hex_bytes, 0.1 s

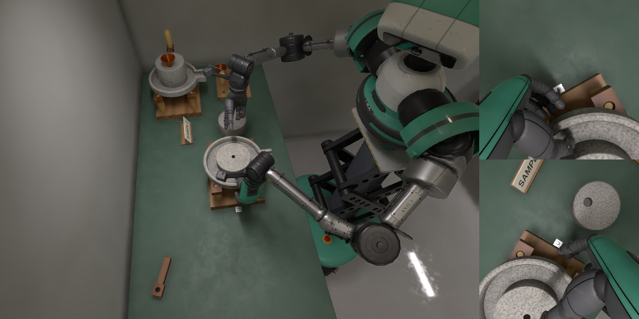R -37 775 662, -7 67 -74, -12 73 68, 96, tips 15 -11 123, 24 103 125, 6 105 126, -10 40 72, -21 38 68. L -8 842 462, -28 69 67, -9 -71 70, 41, tips 15 -19 124, 21 -75 125, 4 -75 125, -13 -75 121, -27 -77 109. Base. Camera 976, 0 83 56, 100 0 0

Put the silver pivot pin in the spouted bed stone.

8008008008008008000008008008008008008008008008007FF7FE7ED8067FB7F3800800800800800800905800800800800800800800800800800800800800800800800800800
